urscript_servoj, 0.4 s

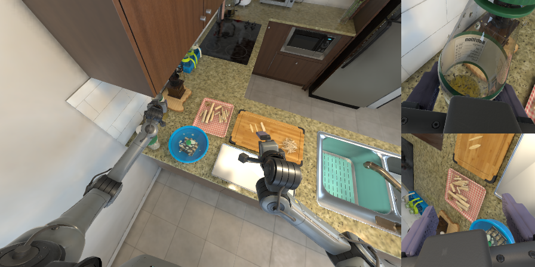R joints 32 37 -59 133 63 -99 72, 486 -166 1295, 69 1 -73, -68 -35 -65, 94. L joints 19 24 -18 82 17 -51 28, 685 400 1152, 75 36 -55, 41 -91 -3, 70. Torso joints 780. Base. Head 15 63. Camera 221 16 1814, 44 12 -89, 26 -97 0
servoj([0.5542, 0.6510, -1.0273, 2.3207, 1.1069, -1.7282, 1.2531]) # right
rq_move(0) # right
servoj([0.3361, 0.4140, -0.3159, 1.4365, 0.2932, -0.8848, 0.4971]) # left
rq_move(64) # left
set_torso([0.780])
set_base([0.000, 0.000, 0.0000])
set_head([0.2607, 1.0985])

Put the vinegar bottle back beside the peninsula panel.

servoj([0.5529, 0.6507, -1.0257, 2.3206, 1.1084, -1.7276, 1.2505]) # right
servoj([0.3737, 0.3729, -0.3220, 1.2146, 0.3072, -0.7183, 0.5349]) # left
rq_move(76) # left
